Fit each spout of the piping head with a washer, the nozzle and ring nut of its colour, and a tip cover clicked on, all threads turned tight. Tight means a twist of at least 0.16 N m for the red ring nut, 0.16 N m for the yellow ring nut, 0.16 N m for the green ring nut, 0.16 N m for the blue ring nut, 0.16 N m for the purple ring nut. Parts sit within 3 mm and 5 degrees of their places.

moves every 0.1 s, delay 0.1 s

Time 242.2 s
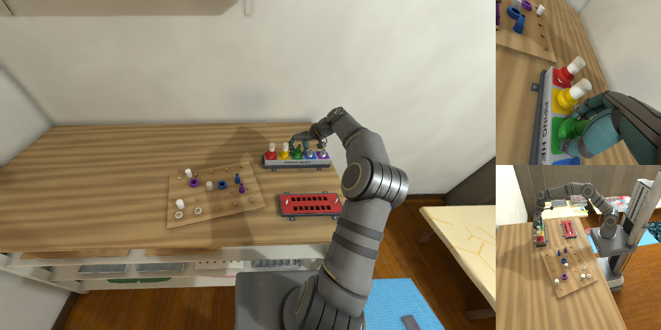C546 R553630394501600500418501557029t513517605i520560606m505559606e561572305

Rt500510498i499495499m500496498
Rt501518496i499492498m500493497
Rt501520495i499490498m500491497
R500499500500508500500i499489498m500490497
R500499500499528500500
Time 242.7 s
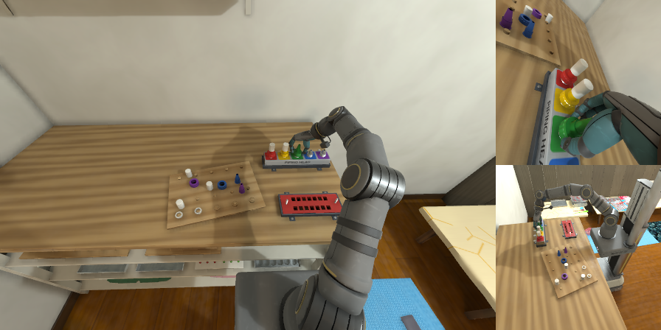C546 R553630394500600500416500555027t513520604i521559605m505559605e562573306

R500499500499549500500i498489497
R500500499500564500500
R501501499500570499500
R501501499501572499500
R501500499501571500500
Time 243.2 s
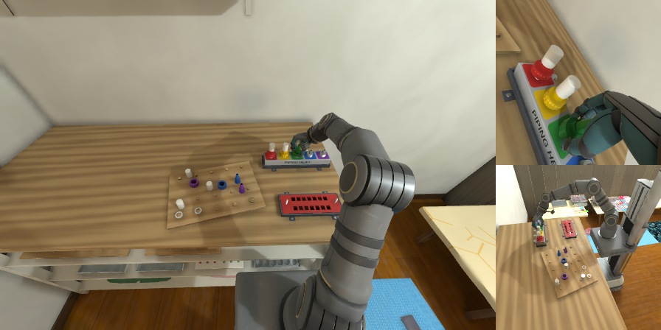C546 R553630394501600498468502595026t512519605i520558605m505558605e554562298

R501500499501571500500
R501500500501571500500t503519495
R501499500501572499500
R501499500501573498500
R501499500501574497500
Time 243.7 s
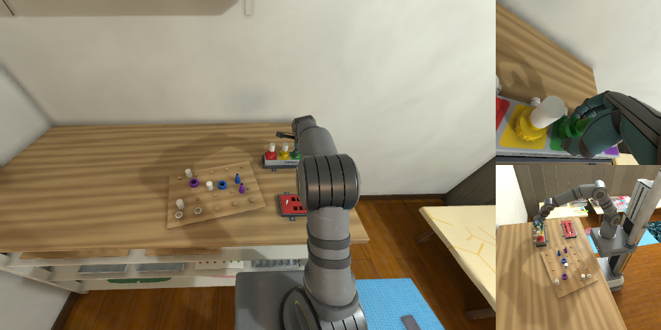C546 R553630394498600499557502582026t513520605i521559605m505558605e532560297

R501499500500574497500
R501499500500572497500
R500499500500568498500t502517496i498491498m500493498
R500500500500551498500t501508498i499497499m500497499
R500500499499529499500t501500500i500501500m500501500
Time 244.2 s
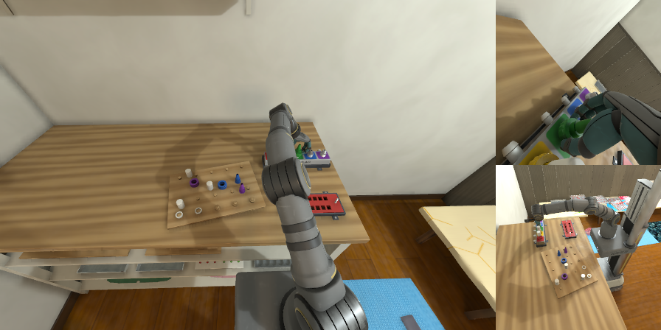C546 R554630394499600501600501503027t512518605i520558605m505558605e521576311

R500499499499498499500t502499500i501502500m500501500
R500499499499471500500t502499500i501503500m500502500
R500499499499450500500t502499500i500503500m500502500
R500500499499437500500t501497500i500505500m500505500
R500501498500430500500
